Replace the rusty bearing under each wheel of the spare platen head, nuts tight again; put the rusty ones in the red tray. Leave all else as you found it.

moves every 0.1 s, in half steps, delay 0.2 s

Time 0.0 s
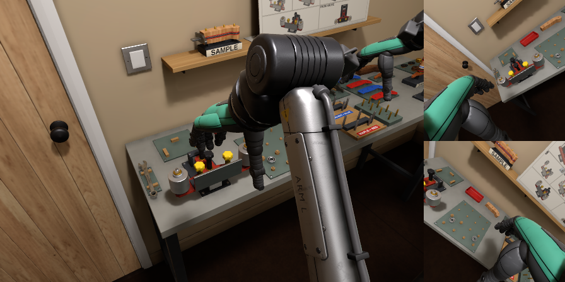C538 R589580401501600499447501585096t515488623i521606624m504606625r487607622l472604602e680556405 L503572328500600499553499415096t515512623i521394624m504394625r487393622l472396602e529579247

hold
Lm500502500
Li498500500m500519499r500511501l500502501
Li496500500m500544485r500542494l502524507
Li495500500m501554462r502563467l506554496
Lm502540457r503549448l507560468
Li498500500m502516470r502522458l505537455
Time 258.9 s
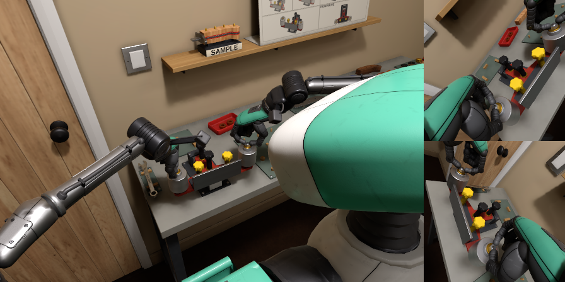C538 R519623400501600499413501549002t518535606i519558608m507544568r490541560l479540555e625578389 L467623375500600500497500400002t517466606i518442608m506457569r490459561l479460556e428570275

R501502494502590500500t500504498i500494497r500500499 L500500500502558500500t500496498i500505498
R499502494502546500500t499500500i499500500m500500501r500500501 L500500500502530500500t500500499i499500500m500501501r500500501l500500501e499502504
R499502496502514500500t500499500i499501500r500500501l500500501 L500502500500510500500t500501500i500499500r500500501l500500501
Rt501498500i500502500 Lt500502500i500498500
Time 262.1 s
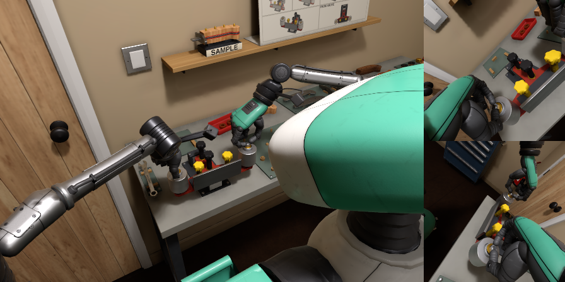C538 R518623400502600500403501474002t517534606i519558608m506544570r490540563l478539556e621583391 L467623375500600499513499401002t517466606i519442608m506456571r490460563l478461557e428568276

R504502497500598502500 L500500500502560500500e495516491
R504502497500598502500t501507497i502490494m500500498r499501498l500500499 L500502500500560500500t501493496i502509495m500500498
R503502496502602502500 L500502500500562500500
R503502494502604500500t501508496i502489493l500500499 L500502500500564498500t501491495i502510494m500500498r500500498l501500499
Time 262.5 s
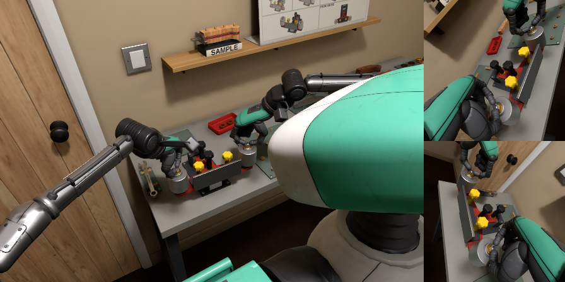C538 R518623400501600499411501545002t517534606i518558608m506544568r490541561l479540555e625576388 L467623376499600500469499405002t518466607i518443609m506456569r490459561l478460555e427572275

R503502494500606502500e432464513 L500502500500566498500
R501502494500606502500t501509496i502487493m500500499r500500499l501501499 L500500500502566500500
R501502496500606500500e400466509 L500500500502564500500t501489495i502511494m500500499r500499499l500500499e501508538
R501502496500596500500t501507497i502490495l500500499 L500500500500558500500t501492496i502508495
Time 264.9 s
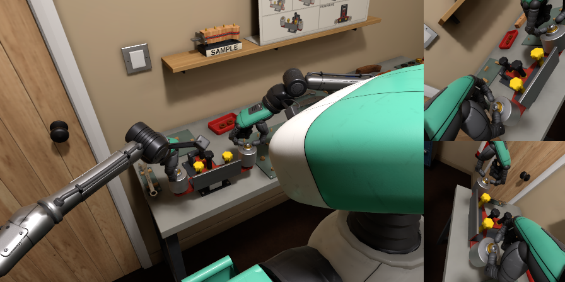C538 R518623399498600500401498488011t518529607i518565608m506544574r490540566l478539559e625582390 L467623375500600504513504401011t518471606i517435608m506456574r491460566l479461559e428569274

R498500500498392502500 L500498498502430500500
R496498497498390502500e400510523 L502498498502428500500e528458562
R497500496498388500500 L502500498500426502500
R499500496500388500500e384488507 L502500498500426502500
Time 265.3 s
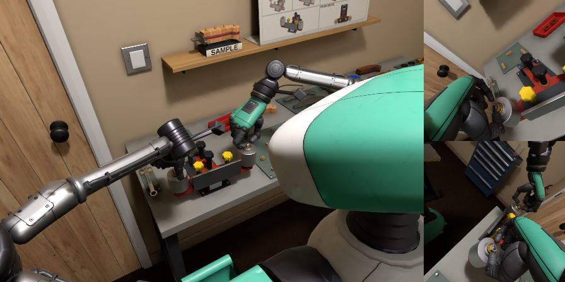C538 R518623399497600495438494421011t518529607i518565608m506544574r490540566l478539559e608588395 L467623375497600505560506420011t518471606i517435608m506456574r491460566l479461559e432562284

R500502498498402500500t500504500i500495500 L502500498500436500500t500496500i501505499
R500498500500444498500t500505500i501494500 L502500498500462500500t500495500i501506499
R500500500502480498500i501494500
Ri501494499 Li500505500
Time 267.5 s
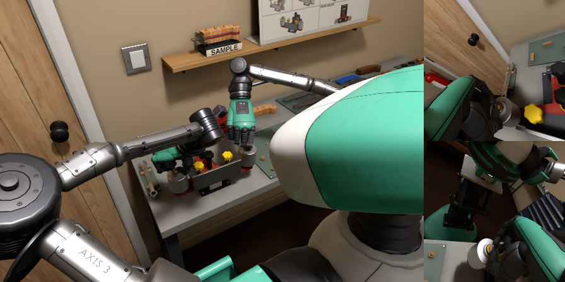C538 R517623398500600493499493400002t518534606i519557608m506544569r490541561l479539556e588587396 L467623374494600504588507453001t518465607i519442608m506456564r491459557l479460552e438557296

R502506502500578500500 L498506502500574500500r500498499l500499499
R502506502500596500500t502513493i503486491m500500499r500500499e606502494 L498506502500592502500
R504506503500602500500 L500506502500598502500
R504506503500602502500t502514492i503485490m500500499l501500499e604490478 L500506502500598500500e475548428
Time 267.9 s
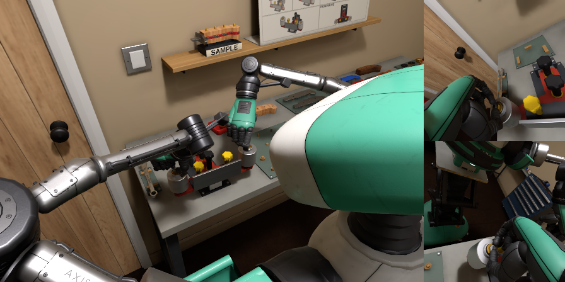C538 R517623399498600494466494406002t517534606i519557608m506544568r490541561l478540555e598587396 L467623375496600505568507427001t518465607i519442608m506455563r490458556l478459551e434560287

R504506503498598502500 L500506502500594500500
R504506501498594502500t503516492i504483490 L500506502502588500500
R504506501500590502500 L502506502502584500500
R504506499500586502500t503517491i504482489m500500499r500501499e548474476 L502506502502584500500
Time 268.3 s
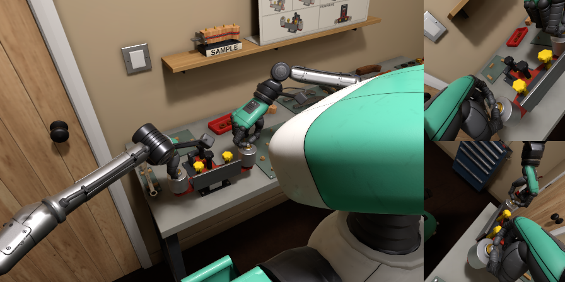C538 R517623399495600497412494453002t517534606i518557608m506544567r490541560l479540554e619585392 L467623375500600506504506400001t518465607i518442608m506455563r490457556l478458551e428570273

R504506499500586502500 L502506502502584500500e490544527
R504508497498588500500t504518490i504481487l500500499 L502506502502586500500
R504508497498592500500 L502506502500588500500
R504508497500598500500t505519489i504480486 L502506500500594500500
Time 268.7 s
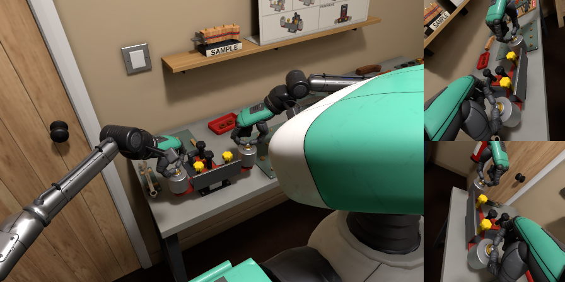C538 R518623400494600502403493524002t516534606i518557609m506544566r490542559l479540554e628579387 L467623376504600505440507420001t518465607i518442608m506455563r490457556l478458551e426579276

R505508495500602502500e439466516 L502506500502598500500
R503508494500604502500t506520488i504479484m500501499r499500499e417460519 L502506500502600500500
R503508494500598500500e403462517 L502506500500594500500
R503508494500582500500t507521487i504478483l500501499 L502506498500578500500
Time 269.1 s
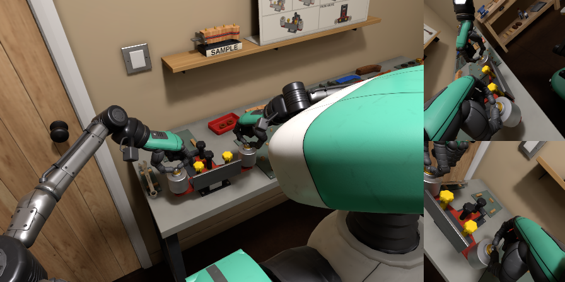C538 R519623400496600505435494576002t514534606i519558609m506544566r490542559l479540553e622574389 L468623376506600502406507467001t519465607i518442608m506455563r490457556l478458551e427581288

R501508494500560500500 L502504498500556500500
R499508496500532498500t509522486i505478483m500500499r500501499 L500504498500530500500
R497506496t506515492i503484490 Lt501481488i504519487
R499504496t502504499i501496499m500500501r500499500 L500502498500504500500t500495498i501505498
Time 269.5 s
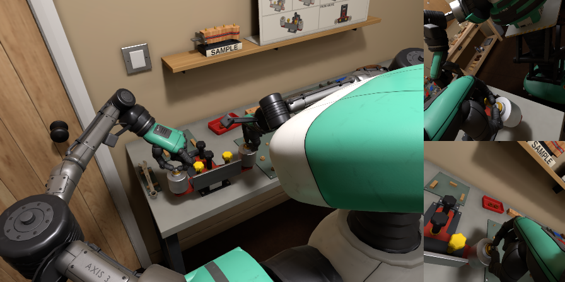C538 R520623400499600507491493599002t513534606i519557608m506545565r490542558l478541552e604568392 L468623376507600498403507525001t519465607i518442609m506455563r490457556l478458551e433582305

R497502496500502500500t500499500i500501500m500500501r500499501 L500500498t499501500i500499500
Rt500498500i500502500 Lt499502500
Rt500497500i500503500 L498500498500502500500i500497500
Rt500496500i500503500 Lt500503500i500497500
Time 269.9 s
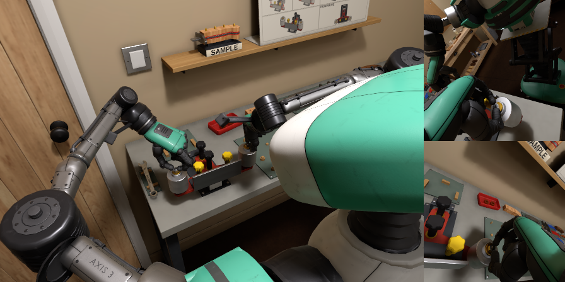C538 R519623399500600507494493600002t514534606i519558608m506545566r490542558l478541552e603568392 L468623376507600498404507527002t519466607i518442609m506455563r490457556l478458551e434582305

Rt500495500i499507500m500499502r500500502l500499502 L500500500t500505500i499494499m500501503r500501502l500501501
Rt502497500m500499505r500499504l500500503 Lm500500506r500503503l501503503
Rt503499500i499503500m500500506r500499505l501498505 Lt499502500m500500506r500502506l500501504
R502500502t503500500m500500505r500499505l501499504 Lm500500506r500501504l500501503
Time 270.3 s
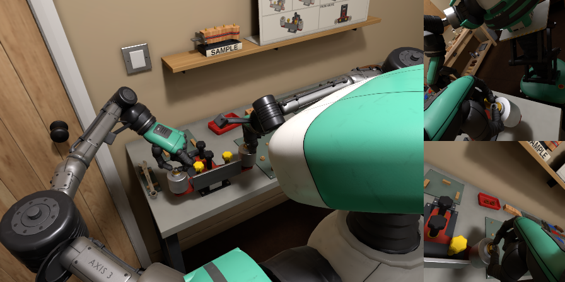C538 R519623399500600507494493600009t513530606i519562608m506544566r490541559l478541553e603568392 L468623376507600498404507528007t519469607i518438608m506456564r490457556l478458551e434582305

Rm500500503r500500502l501499503 Lm500501505l501500505
Rt501500500m500500502r500500502l500500502 Li500501500m500501504r500500502
Ll501500504
Rm500500501 Lr500500502l500500502
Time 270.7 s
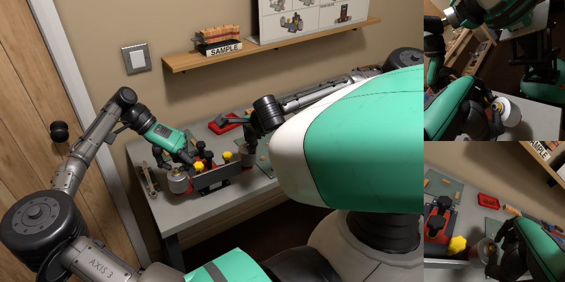C538 R519623399500600507494493600011t517529606i518565608m506544573r490540565l479539558e603568392 L468623376507600498404507528010t518471607i517434608m506457573r490459562l479461557e434582305

R500500500500498500500 Lr500500502
R500500500500474500500 L500500500500470500500r500500502e487492474
R500500500500442498500 L500502500498428500500r500500502
R502500500500422498500 L498500498498402500500
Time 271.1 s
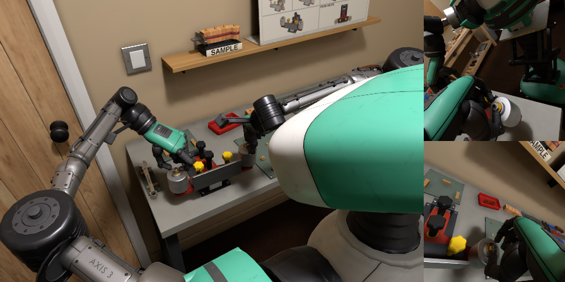C538 R519623400499600507486493599011t517529606i518565608m506544574r490540566l478539559e605568392 L468623376507600499402507520010t518471607i518435608m506457574r490460565l479461559e433581303

R500498500500414500500e587528483 L499498496500394500500e468496393
R500498500500414500500 L498498498500394500500
R500498500500416500500t500501500i500498500 L498498498500396498500t500499500i500501500
R500498502500440502500t500505500i500495500 L500498498502426498500t500495499i501505500e492490438
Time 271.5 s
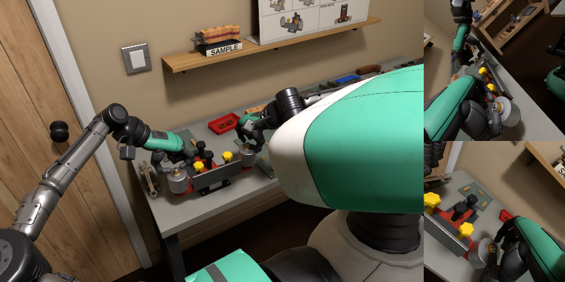C538 R519624399497600505439494579011t517529606i518565608m506544574r490540566l478539559e618573390 L468624376506600502410506457010t518471607i518435608m506457574r490460566l479461559e427581288

R500498502500472502500i500495500 L502498498504468499500
Ri501495500 L500498500t500496500i501505500
Ri501494500 Li500505500
Ri501494500 Lt500504500i500505500
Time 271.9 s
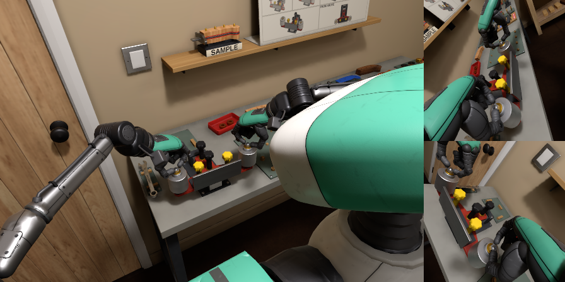C538 R519623399495600504415494553004t517533606i518560608m506544574r490540566l478539559e627577387 L468623376505600506436507423003t518467606i519440608m506457574r490460566l479461559e426579275

Rt501502500i500500499 Lt500501499i500501499
Rt501502498i501496497 Lt500498498i501503498m500500499r500500499l500500499
Rm500500499r500500499l501500499 Lt500496499i501503498r500500498
Rt500502499i501494498m500500498r500500498 Lt500496499i500504498m500500498l500500498
Rt500503499m500500497l500500498 Li500506498r500500498
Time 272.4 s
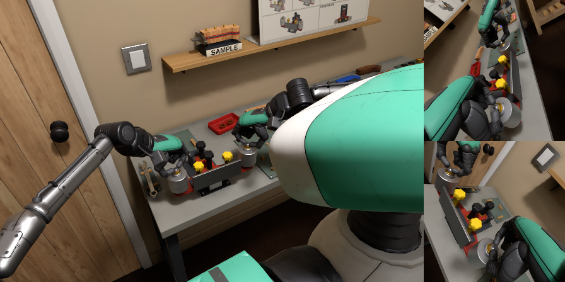C538 R519623400495600504415494553002t518534606i519558608m506544574r490540566l479539559e627577387 L468623376505600506436507424002t518466606i519442608m507457573r490460565l479461559e426579275

Rt500504498i501493497r500500498 Lt500495498i501506497m500500498
Rt500505498 Lt501494498i502507497l500500499
R500502498i501492496m500500499r500501498l501500499 L500502498t501493497i502508496m500500498r500499499
R500506498t500506497m500500499 L500506498498500500500
Rt500507497i501491496m500500499
Ri502491495m500500499 L500506498t500492496i501510495r500500499l501500499
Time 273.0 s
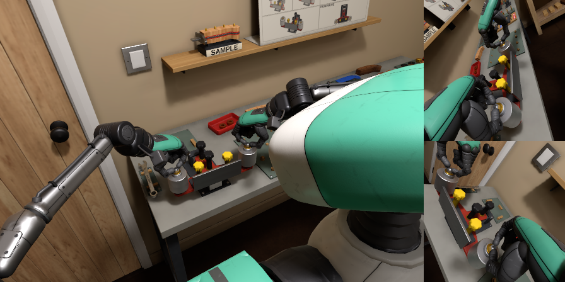C538 R518623400495600504415494553002t518534606i519558608m506544571r490541563l479539557e627577387 L468623376505600506436507423001t518466606i519442608m507457570r490459563l478461557e426579275

Rt501508496i502490494l500500499
Lt501490495i502511494m500499499
Rt501509496i502489494m500500499r500500499
R500506498500514500500 L500506500500516500500
R502506498500532500500t501510495i502488493l500501499 L502506498500540500500t500488494i499513492r500500499l500499499
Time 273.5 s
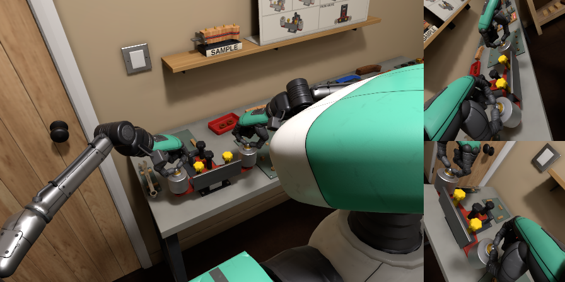C538 R519623400495600504415493553002t517534606i519558608m506544569r490541562l479539556e627577387 L467623376505600505436507423002t519466606i522442608m507456569r490459562l479461556e426579276

R500506498498552500500 L502506498500566500500
R500506498498570500500t502511494i501487492m500500499r500500499e448474513 L500506500500588502500e511508570
R502506498500580500500 L500506502500598500500t501487493i502515491m500500499
R502506500500584500500t504512494i502485491 L500506502500602500500e527506597
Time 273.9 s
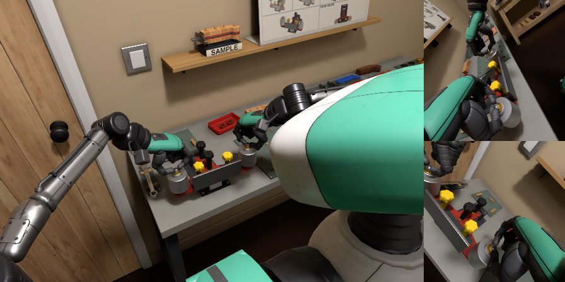C538 R519623399496600505439494579002t515535606i519559608m506544569r490541561l478540555e621574389 L468623376506600503410507457002t519466606i519441609m507456569r490459561l479460555e427581285

R500506498500574500500 L500506500500590500500t501486492i504516490m500500499r499499499l500500499
R498506498500558500500t505514493i503483490m500500499r500501499e437478506 L500506498500570500500
R498506500500536498500 L498504498500544500500t500485492i504516490m500500499
R498506500500516498500l500500499 Lt499486492
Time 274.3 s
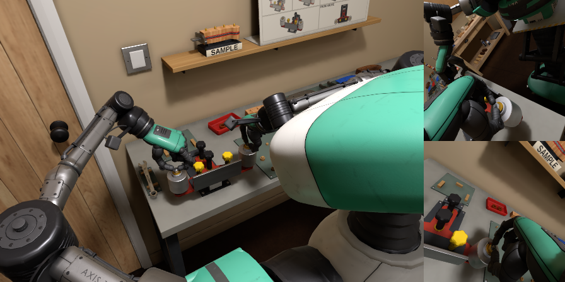C538 R520623399499600507482493598002t514535606i520559609m506544568r490541560l478540555e609570392 L468623376507600499401507514001t520466606i518442608m507456568r490459560l479460555e431582300

R498504500500506500500t502506497i501493496 L498504498500506500500t499494497i501507497
R498502500t499500500i501501501m500500501r500499501l500500501 L498502498t500500499i500500499m500500501
Rt499499499i500502500l500500501 Lt500501500i500499500
Rt499498500i500503500 L496500497t501502500i500498500
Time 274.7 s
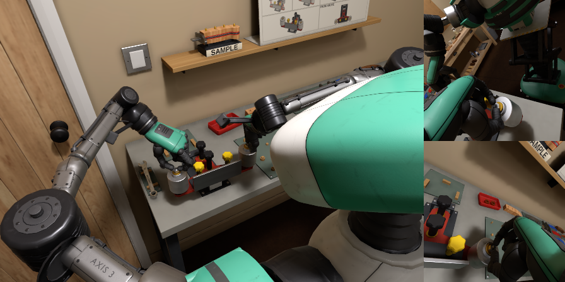C538 R520623399499600507493493600002t514534606i519558608m507544567r490542560l478540554e604568392 L469623376507600498404507527002t520466606i518442608m507456567r490458560l478460554e434582305

R498500500t500497500i501503500 Lt500503500i499497500
Rt500496500i501504500 Lt500505500i499496500
Rt502497500i500505500m500500503r500500502l500500502 Lt498503500i499494500m500500502r500500502l500500502
Rt503498501i499503500m500500504r500499503l501499503 L502500500i499496500m500501504l500500503
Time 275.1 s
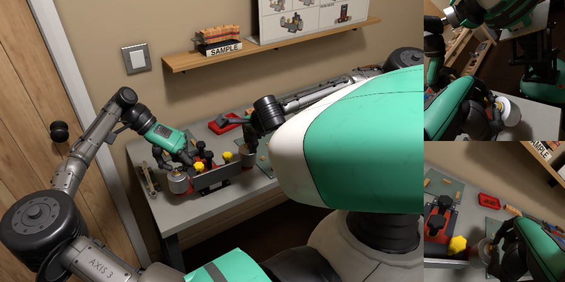C538 R519624399500600507493493600006t514532606i519561608m507544568r490541561l478540555e603568392 L468623376507600498404507528005t520468606i518439608m507456568r490458560l478460554e434582305

Ri498501500m500500505r500499503 Li500498500m500501505
Rr500500502l501499502 L504502501r500500502
Rt501500500r500500502 Lt499501500r500500502l500500501
Rl500500501 Lm500499501r500500502l500500501
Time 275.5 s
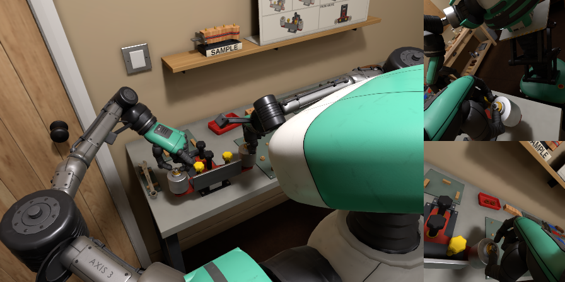C538 R519623399500600507493493600010t517529606i518565608m506544573r490540564l479539558e603568392 L468623376507600498404507528009t518470606i518435608m507457573r490458562l478460557e434582305

Rl500500501 Lr500500502
Rm500500501r500500501 Ll501500501
R500500498500492500500 L500498500500488500500r500501501
R500500498500466498500 L498498500500450500500l501501501e478494453
R500498500500440498500 L496498497500414500500r500501501
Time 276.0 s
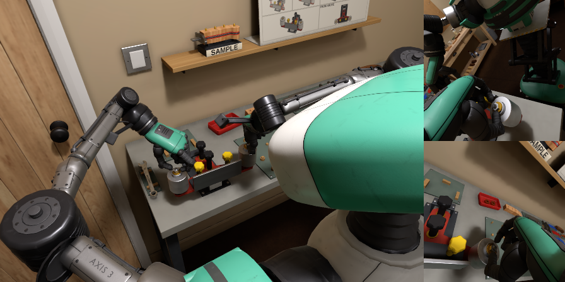C538 R519623399500600507493493600010t517529606i518565608m507544574r490540566l479539559e604568392 L469624376507600498404507528011t517471606i518435608m507456574r490458565l478460558e434582305

R500498500500428500500 L497498496500398500500e465492396
R500498500500426500500 L499498496500394498500
R500498500500426500500 L498498498500394498500
R500498502500436502500t500504500i500496500 L498498500502408498500t500496501i500504500
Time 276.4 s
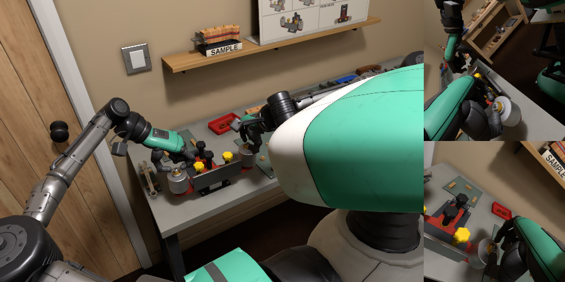C538 R519623399498600506452494587010t517529606i518565608m507544574r490540566l479539559e618573390 L468624376506600502406506466011t517471606i518435608m507456574r490460566l479461559e427581285

R500500502500464502500t500505500i500494500 L500498500502446498500i500505500e497490459
R500500500500488502500i501494500 Lt500496500i501505500
R500500500i501494499 Li501506500
Rt500501500i501494500 Lt500498500i501505500
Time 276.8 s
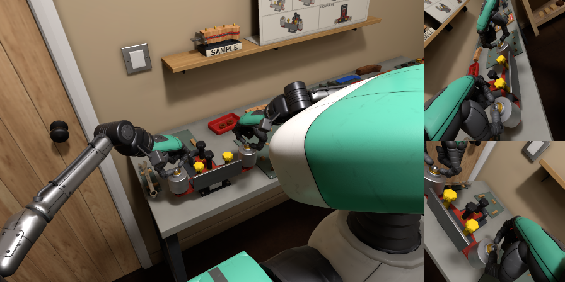C538 R519623399495600505424493565006t517532606i518562608m507544574r490540566l479539559e625576388 L468624376505600505435507424006t517468607i518438608m507456574r490460566l479461559e426579276

Rt500502500i500499500 Lt500502500i500506500
Rt501502498i501496497m500500499r500500499 Lt500498498i500504497
Rm500500498l500500499 Lm500500499r500500499l500500499
Rt501503498i501494497r500501498l500500498 Lt500496498i501505497m500500498r500500498
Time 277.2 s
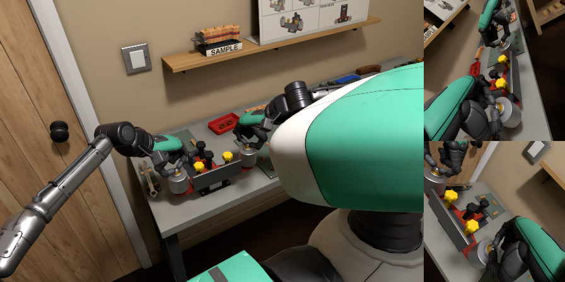C538 R519623399495600504423493564002t517534607i518557609m507544574r490540566l479539559e625576388 L468623376505600505436507423002t518467607i518443609m507456574r490460566l479461559e426579275

Rt500504498m500500498 Ll500500498
Rt500505498i501493497m500500498r500500498 Lt500496498i501507497m500500498r500500498
R500504498i501492497l500501499 L500504500t500495498
R500506498t500506497i501492496 Lt500494497i501508496m500500498
L500506498
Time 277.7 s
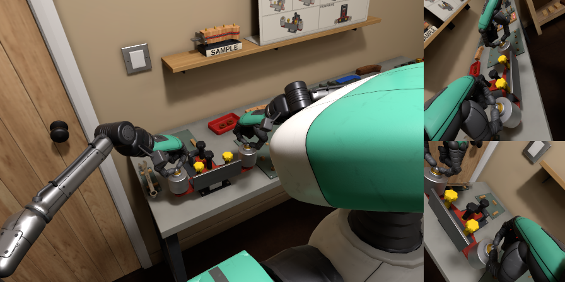C538 R519623399495600504424493564002t517534606i519558608m507544571r490540563l478539557e625576388 L468623376505600505436507423002t518466606i518443608m507456571r490460563l478461557e426579275

Rt501507496i502491495m500500499r500501499l501500499 Lt501493497i502509496r500499499l501500499
hold
Rt501508496i502489495m500500499 Lt501492496i502510495r500499499
R500506498500504498500 L500506498500506500500
R500506498500518498500t501510495i502488494m500500499r499500499l500500499 L502506500500528500500t501490495i502511494m500500499r500500499l500499499
R502506498500536500500 L502506500498552500500
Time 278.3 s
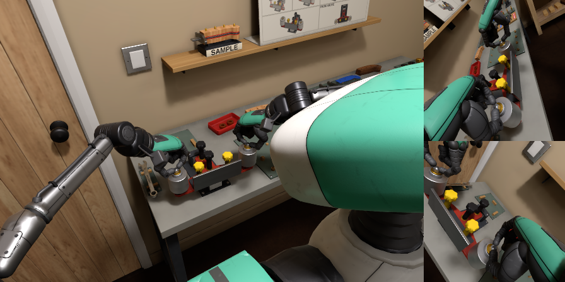C538 R519623399495600505424493564002t517534606i519558608m507544570r491541562l479540556e625576388 L468623376505600506436507424002t518466606i519443608m507456570r490459562l479461556e426579275

R502506498498554500500t502511495i503487493m500500499e458478511 L502506500498576500500t500489494i502512493r500500499e508504564
R502506498498566500500 L502506498500594502500t499488494i500514492m500500499r500500499
R502506498500570500500t503512494i503485491m500500499r500500499 L502506500502602500500
R500506498500568500500 L501504504502598498500t501488494i496513492l500500499e530506595
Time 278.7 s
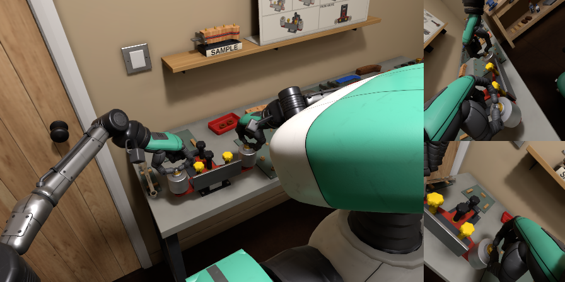C538 R519623399497600506452493587002t515534606i518558609m507544569r490541561l479540555e617572390 L468624375506600502406506466001t519466606i525444608m507456569r490459561l479460555e427580287

R500506498500556500500t505513494i503484490l500500499e437480506 L501504508500580500500t502487493i501515490r500500499
R500506498498540500500 L501504508500556500500
R500506498498520498500t506514493i502483489m500500499r500501499 L501504506500530500500t499486492i502516489m500500499
R500504498500508498500t504510495i501488493 L499502504t499491495i501511493
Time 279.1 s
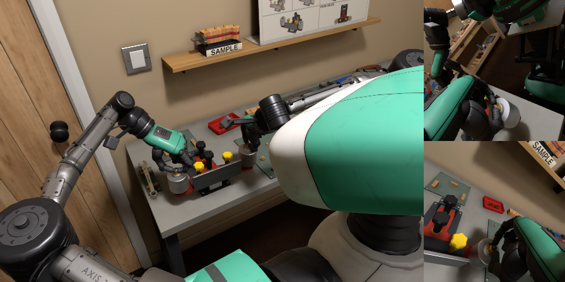C538 R519623399499600507487493599002t514534606i520558609m507544568r490541561l478540555e607569392 L468624375507600498402507520001t521466606i520443609m507456568r490459560l478460554e432581301

R500502498t501502499i500497499m500500501r500500501 L499500504t499498499i500503499m500500501
R498500498500502500500t500499500i501501501m500500501r500499501 L499498504500502500500t499501500i500499500m500500501
Rt499498500i500502501 Lt499502500
Rt499497500i500503500 Lt500503500i500498500
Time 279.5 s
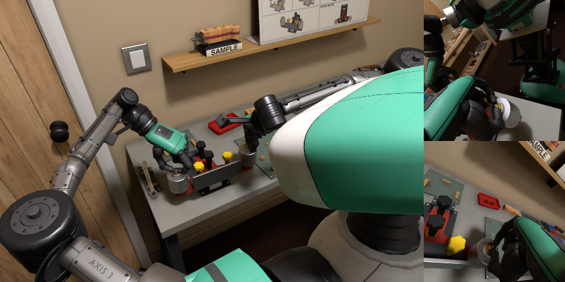C538 R520623399500600507493493600002t515534606i519558609m507544568r490541560l478540554e604568392 L469623375507600498404507528002t521466606i520443609m507456568r490459560l478460554e433581305

Rt499497500i500503500 Lt500503500i500497500
Rt501495500i500507499m500500501r500500501l500500502 Lt499505500i499492499m500500501r500500502l500500501
R500500500t502498500i499505499m500500503r500500502l501499502 Lt498503501i498493499m500500503r500501503l500500502
Rt503499500i499502499m500500504l501499503 Lt498501501i498497499m499500504l500500503
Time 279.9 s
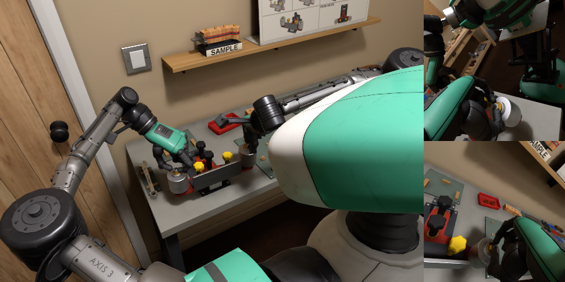C538 R519623399500600507494493600007t513531606i519562609m507544568r490540561l478540554e603568392 L468623376507600498404507528007t521469606i520439609m507456569r490459560l478460554e434581305

Rm500500504r500500502 Lt498499500m499500504r500501503l500500502
Rr500500502l500500502 Lr500500502l500500502
Rr500500502l500500502 L498500498i500501500r500500502
Rt501500501r500500502 Lm500500501r500500502
Rm499500501 Ll501501502
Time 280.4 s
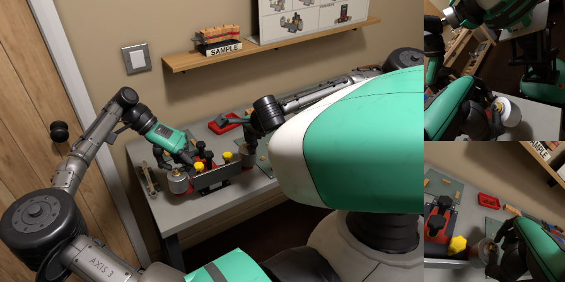C538 R519623399500600507494493600010t516529606i518565608m507544573r490540564l479539558e603568392 L468623376507600498404507528011t518471606i518434608m506456573r490460564l478460558e434581305

Rt501500500 L500498500500498500500
R500498500500478500500 L500498500500470500500l501501501
R500498500500450500500 L500498500500432500500e472494438
R502498500500432500500 L498498500500408500500
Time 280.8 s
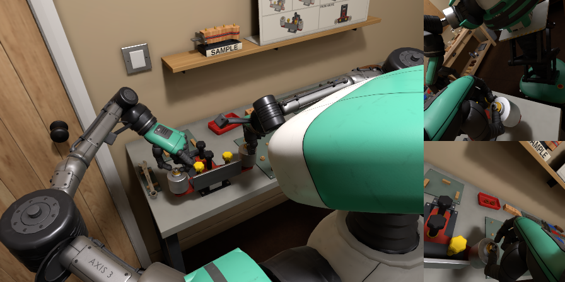C538 R519623399500600507494493600010t517529607i518565608m506544574r490540566l479539559e603568392 L468623375507600498404507528010t518471606i518435608m506456574r490460566l479461560e434581305

R502498500500428500500 L498498498500402498500
R500498500500426500500e571524485 L498500498500402498500e477496404
R498498502500428500500t500501500i500499500 L498500498500402498500t500499501i500501500
R500498502502448500500t500505500i500495500 L500498500500430498500t500495501i500505500
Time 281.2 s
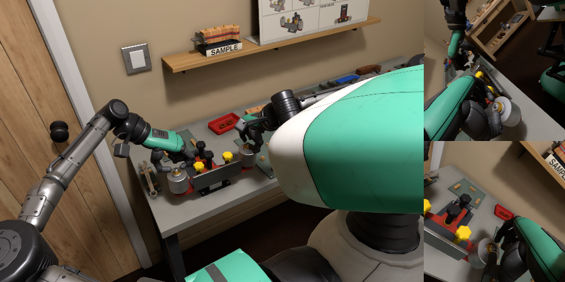C538 R519623399497600506446494584010t518529606i518565608m506544574r490540566l479539559e620574390 L468623375506600502408506461010t518471606i518435608m506456574r490460566l479461560e427580284

L500498500502470498500
Ri500495500 L500500500i501505500
Ri501495500 Li501506500
Rt500501500i501495500 Lt500504499
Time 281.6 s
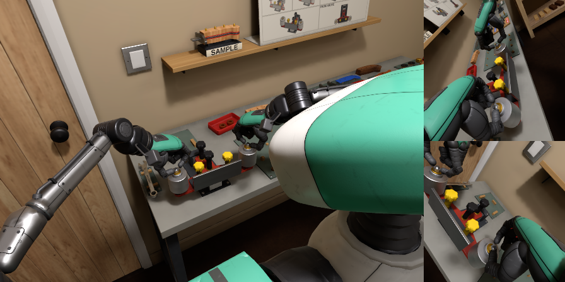C538 R519623399495600505424493564005t518533606i518562608m506543574r490540566l479539559e625576388 L468623376505600505431507428005t518467607i518438608m506456574r490460566l479461560e426580277

Rt500497500i501495500 Lt500504499i501506499
Rt500502498i500496497m500500499 Lt500497498i500504497m500500499r500499499l500500499
Rr500500499l500500499 Lr500499498
Rt500504499i500495497m500500498r500500498 Li500504498m500500498l500500498
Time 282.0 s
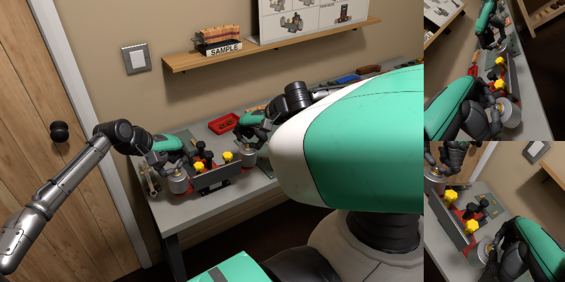C538 R519623399495600505424493564002t518534606i519558609m506543574r490540566l479539559e625576388 L468623376505600505431508428004t518469606i519443609m506456574r490460566l479461560e426580277

Ri501494498m500500498l501501498 Lt500496499i501505498m500500498r500500498
Rt500504499i501493497r500500498 Lt500496498i501506497m500500498
Rt501505498m500500498 Lr500500498l500499499
R500504498t501506497i502492495l500500499 L500502500t501495497i502507496m500500499
R500506498r500500499 L498504500t501494497i502508496m500500499l500500499
R500506498498498500500t501507497i502491495m500500499l500500499 L500506498i501508495m500500499
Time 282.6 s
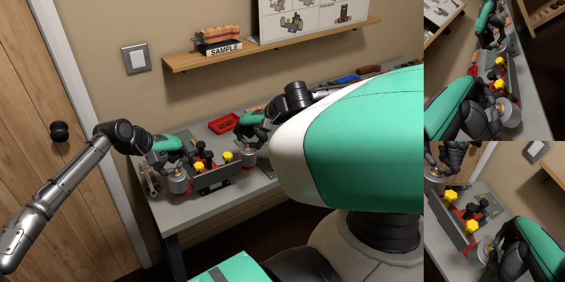C538 R519623399495600505424493564002t517534606i518558609m506544571r490540563l479540557e625576388 L468623376505600505431507428002t518466606i518443608m506456571r490459563l479460557e426580277

L500506498
Rt500508497i501490495r500501499 Lt500492496i501510494m500500499r500499499l500500499
R500506498500500500500t500509496i501489494m500500499
hold
